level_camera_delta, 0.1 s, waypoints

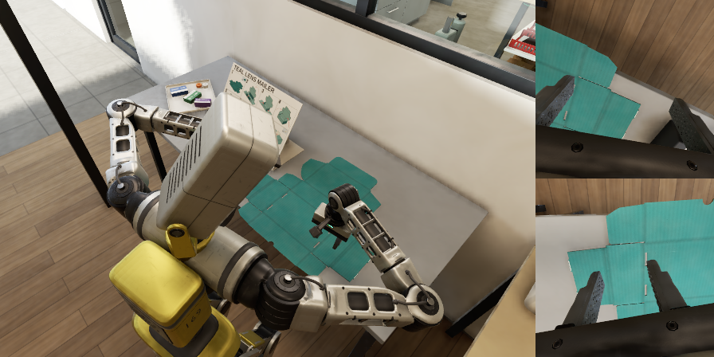R 181 861 533, -6 100 4, -81 -7 58, 50. L -133 852 749, 4 100 -3, -82 5 58, 110. Base. Camera 1791, 0 74 67, 100 0 0

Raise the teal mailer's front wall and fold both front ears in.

R500500500500499500500 L499500501500500500500 B501500444
